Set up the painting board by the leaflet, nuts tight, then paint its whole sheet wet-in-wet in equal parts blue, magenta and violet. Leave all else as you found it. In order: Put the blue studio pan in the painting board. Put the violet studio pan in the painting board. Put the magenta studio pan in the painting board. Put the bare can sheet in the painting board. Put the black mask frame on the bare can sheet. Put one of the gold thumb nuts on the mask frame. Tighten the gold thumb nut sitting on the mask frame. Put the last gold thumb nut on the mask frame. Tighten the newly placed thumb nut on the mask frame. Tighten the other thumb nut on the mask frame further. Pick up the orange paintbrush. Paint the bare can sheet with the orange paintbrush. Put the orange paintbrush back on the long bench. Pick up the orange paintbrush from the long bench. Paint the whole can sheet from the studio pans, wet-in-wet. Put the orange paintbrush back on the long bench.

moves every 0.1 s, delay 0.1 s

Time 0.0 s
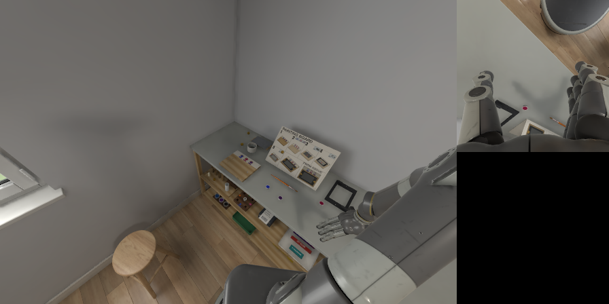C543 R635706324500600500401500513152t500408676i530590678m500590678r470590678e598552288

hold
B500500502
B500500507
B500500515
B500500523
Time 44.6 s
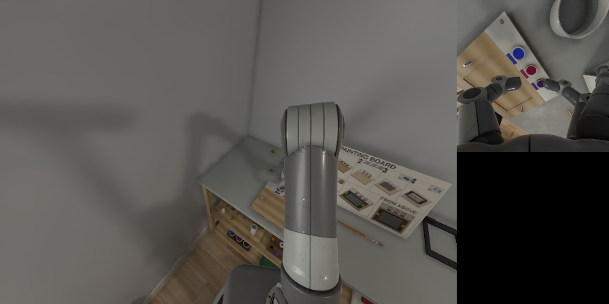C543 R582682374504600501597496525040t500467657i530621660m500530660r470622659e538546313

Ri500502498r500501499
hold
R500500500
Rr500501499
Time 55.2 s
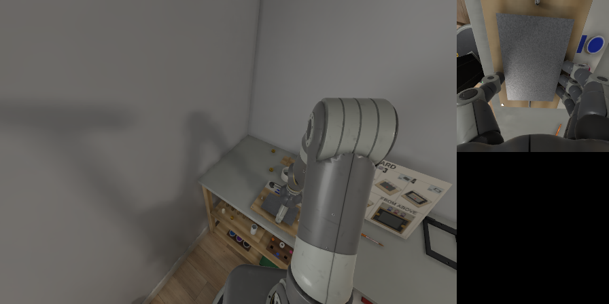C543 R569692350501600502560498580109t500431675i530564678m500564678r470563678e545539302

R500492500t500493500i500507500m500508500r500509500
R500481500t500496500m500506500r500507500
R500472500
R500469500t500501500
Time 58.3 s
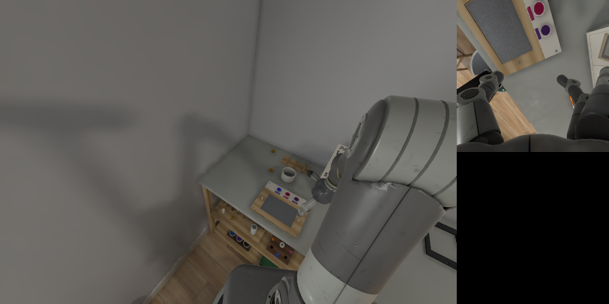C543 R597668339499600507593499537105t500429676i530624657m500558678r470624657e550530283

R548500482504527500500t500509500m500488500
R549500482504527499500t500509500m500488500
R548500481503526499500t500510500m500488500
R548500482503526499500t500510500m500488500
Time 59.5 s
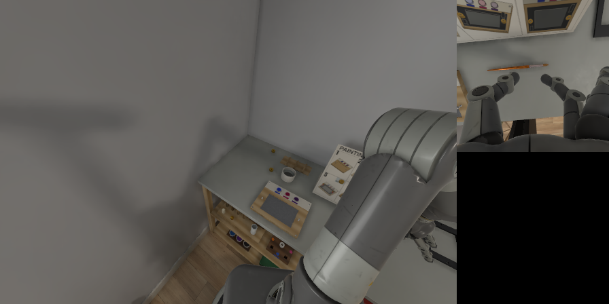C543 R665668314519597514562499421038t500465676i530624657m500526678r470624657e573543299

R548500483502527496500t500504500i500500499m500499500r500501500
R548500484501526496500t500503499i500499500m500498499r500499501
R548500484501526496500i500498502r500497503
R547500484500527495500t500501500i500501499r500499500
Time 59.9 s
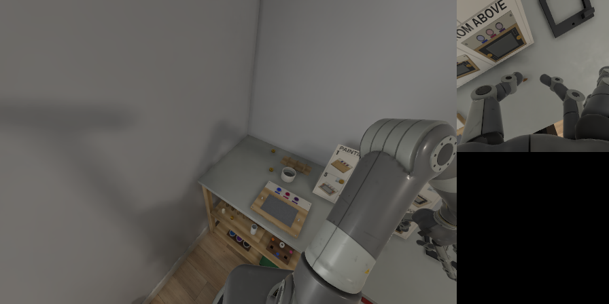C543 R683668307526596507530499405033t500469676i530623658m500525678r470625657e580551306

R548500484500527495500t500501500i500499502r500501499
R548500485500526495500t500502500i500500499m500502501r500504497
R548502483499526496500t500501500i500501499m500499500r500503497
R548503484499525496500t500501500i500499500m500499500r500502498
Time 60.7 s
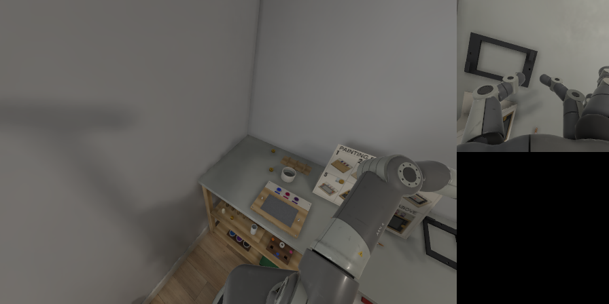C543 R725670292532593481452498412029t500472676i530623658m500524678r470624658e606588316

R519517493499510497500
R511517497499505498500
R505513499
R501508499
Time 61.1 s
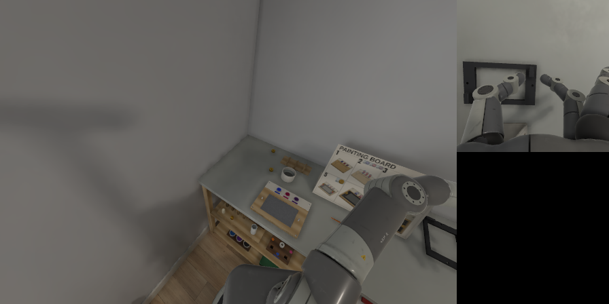C543 R734678288530592473437498422030t500472676i530625657m500525678r470624657e615602311

R499503500
hold
hold
hold
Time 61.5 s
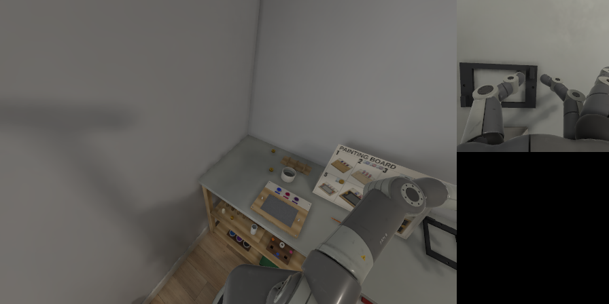C543 R734680288530591473437498422030t500472676i530625657m500525678r470624657e615603311

R500506499
R500513499
R500517499
R500517499
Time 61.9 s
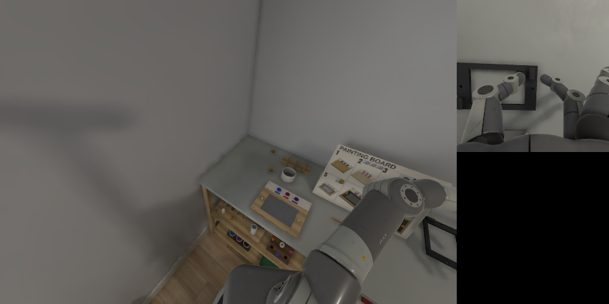C543 R734685288530592473437498422030t500472676i530625657m500525678r470624657e616605312

R500516500
R500516500
R500515500
R500512500
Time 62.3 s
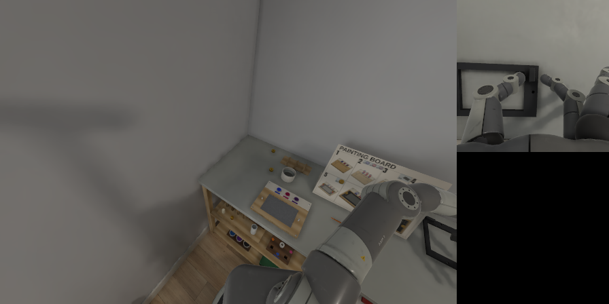C543 R734691288530592473437498422030t500472676i530625657m500525678r470624657e617608311

R499508500
R499505500
R500503500
hold
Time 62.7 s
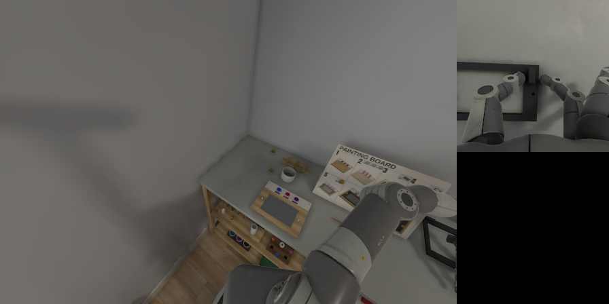C543 R734695288530591473437498422030t500472676i530625657m500525678r470624657e617610312

R500500500
hold
Rt500504500m500497500
Rm500496500
Rt500504500
Rt500504500m500496500
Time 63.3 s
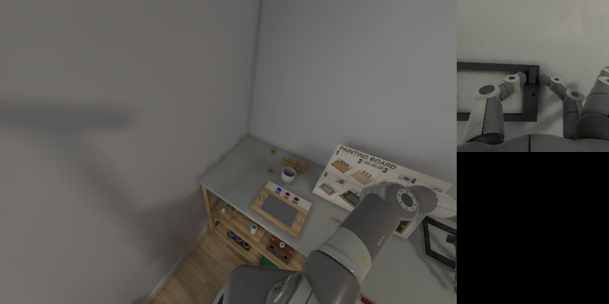C543 R734695288530591473437498422024t500475676i530625657m500522678r470624657e617610312

Rt500504500m500496500
Rt500504500m500496500
Rt500504500m500496500
Rt500504500m500496500
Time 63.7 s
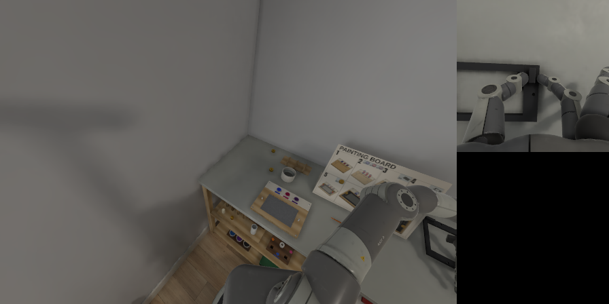C543 R734695288530591473437498422016t500479676i530625657m500518678r470624657e617610312

Rt500504500m500496500
Rt500503499m500495498
Rt500510496i500496503m500483493r500495505
Rt500518492i500493506m500471486r500493506
Rt500520490i500492506m500468483r500493506
Rt500521491i500492506m500467483r500492506
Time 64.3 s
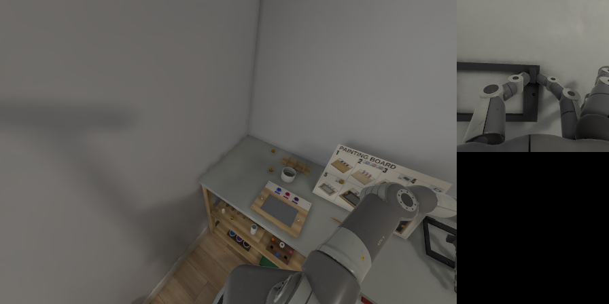C543 R734695288530591473437498422011t500482675i530621660m500516678r470621660e617610312

Rt500520491i500492506r500492506
Ri500492505r500492506
Ri500492505r500492505
R500499500i500492505r500492505
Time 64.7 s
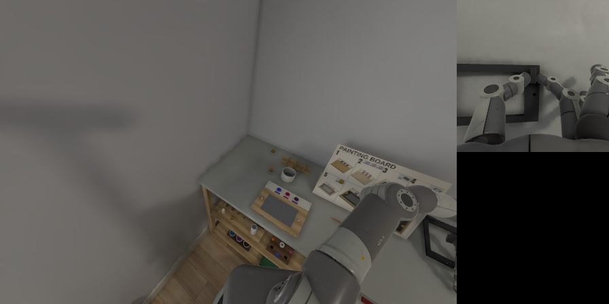C543 R734695288530591473437498422010t500483675i530612667m500517679r470612667e617610312

R500494500i500492505r500493504
R500487500i500492505r500493504
R499474500i500492504
R499462500
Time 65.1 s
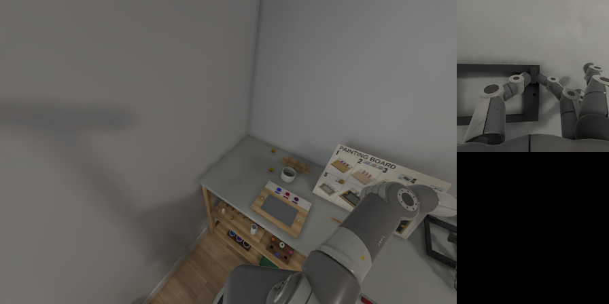C543 R734691288530591473437498422010t500483675i530601674m500517679r470602673e616607312

R500453501501499499500r500497501
R499451501i500497501
R499449500500499500500r500497501
R498449500500498501500r500496501e497480495
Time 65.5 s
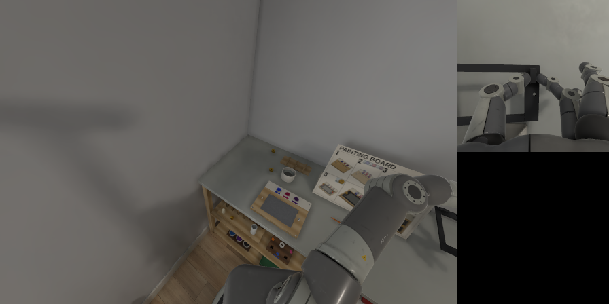C543 R734670288532591474438499421010t500483675i530595676m500517679r470598675e614595311

R498448500500498501500
R497448501500497500500
R496447501500495500500
R495446501501494500500
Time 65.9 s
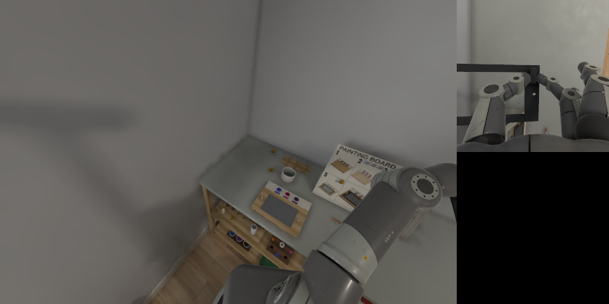C543 R733648288533591475442499419010t500483675i530595676m500517679r470594676e611585308

R494446501501492500500
R491445502500490501500
R487445504500486501500
R484447505500480500500
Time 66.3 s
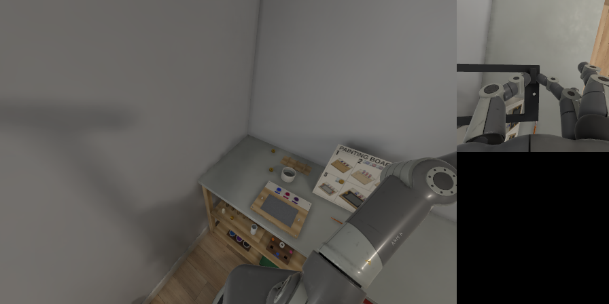C543 R730626289535591479452499412010t500483675i530595676m500517679r470594676e608576305

R477457507501473501500
R472470508501467501500
R470485508500463501500
R469495509500463501500
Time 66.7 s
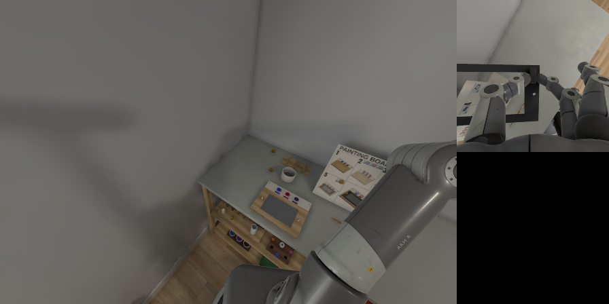C543 R721608292540592495490499400010t500483675i530595676m500517679r470594676e596558300

R470499510500463501500
R470499509500462501500
R470499509500462501500e489482475
R471499509500462502500
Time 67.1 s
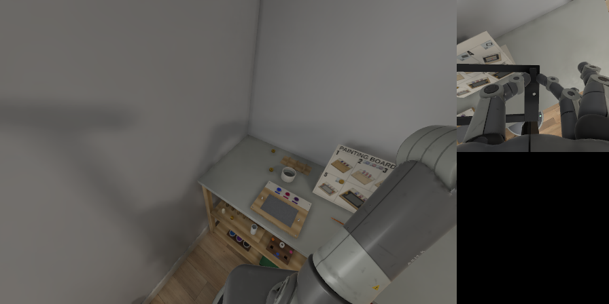C543 R706607298535592519553497415010t500483675i530594676m500517679r470594676e582542287

R471500510500463502500
R471500509500463501500
R471500509500462501500
R471500510500462502500
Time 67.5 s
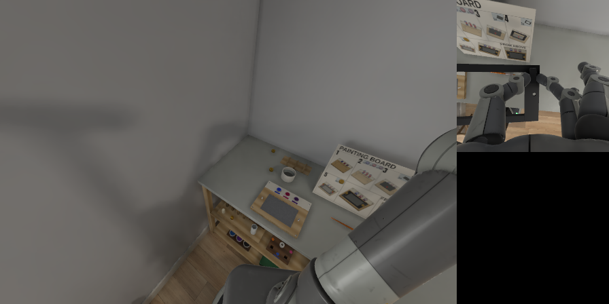C543 R694607302521592532588497452010t500483675i530594676m500517679r470594676e581538280

R472500510499462502500
R472500510499462502500
R472499511499463501500
R472500511499463501500
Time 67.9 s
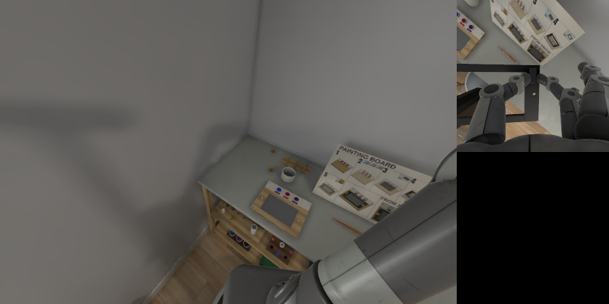C543 R681606307500593538600497509010t500484675i530594676m500517679r470594676e583538276

R472500512499462502500
R472501512499462502500
R472501512499463501500
R470500512499463501500
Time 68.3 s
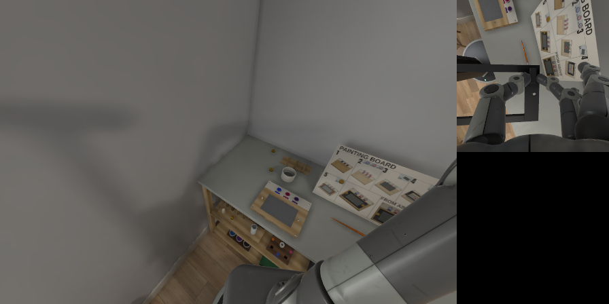C543 R668606312480593530578497562010t500484675i530594676m500517679r470594676e584539275

R467500513499462501500
R464500514499462501500
R458500517499462500500
R453500519499463500500
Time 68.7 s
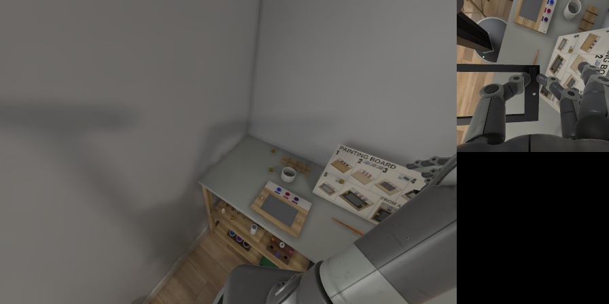C543 R651606319466593512524496597010t500484675i530594676m500517679r470594676e580537277

R447500521499465500500
R443500522499468501500
R441499522499472500500
R441499523499476500500
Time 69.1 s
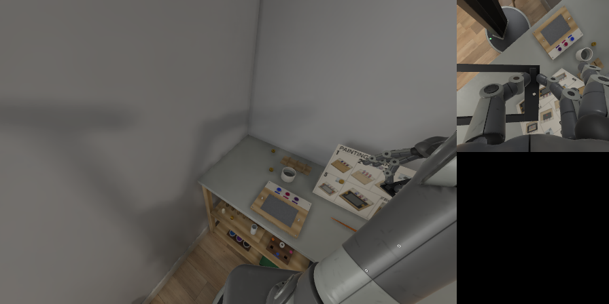C543 R630607327465594496477496597010t500484675i530594676m500517679r470594676e571533277

R441500522499481500500
R441500522499484500500
R441499521499487501500
R441499522500490501500
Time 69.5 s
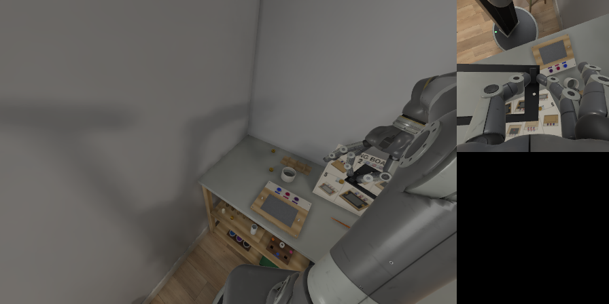C543 R604607336469594484448497585010t500484675i530594676m500517679r470594676e560530275

R442500522500491500500
R441500521500492500500
R441501521500492500500
R443504521500492501500
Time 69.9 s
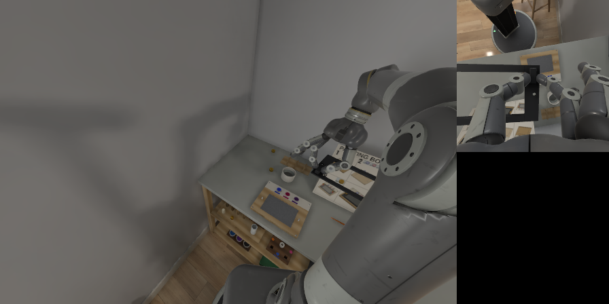C543 R575607347472594479434498575010t500484675i530594676m500517679r470594676e552528274

R447516519501493501500
R454529517501494500500
R463539513500496500500
R472546510500497500500
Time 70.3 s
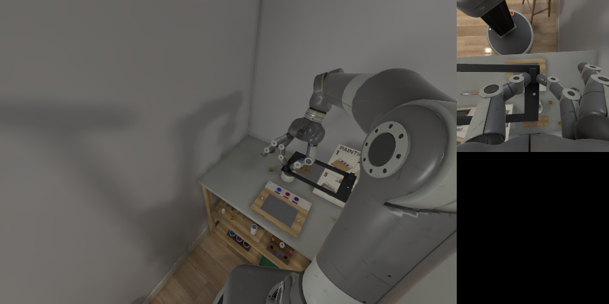C543 R555614355475594476427497568010t500484675i530594676m500517679r470594676e550529277

R480550508501497501500
R485552506
R489552504501499500500
R492548503
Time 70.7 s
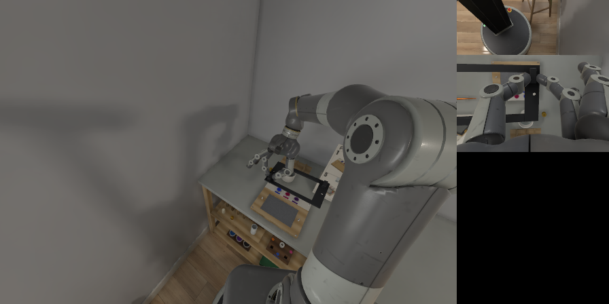C543 R544638359475593474424497565010t500484675i530594676m500517679r470594676e552533289

R497530502
R501510500
hold
hold
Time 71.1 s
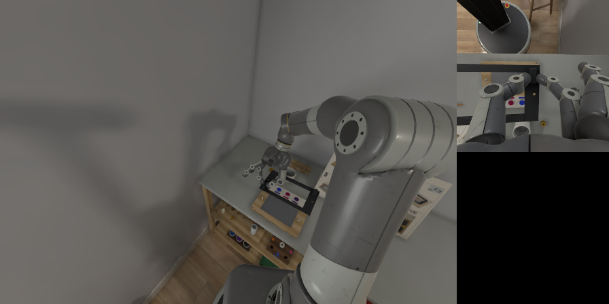C543 R542649359475593474424497564010t500484675i530594676m500517679r470594676e552534292

hold
hold
R501500500
hold
hold
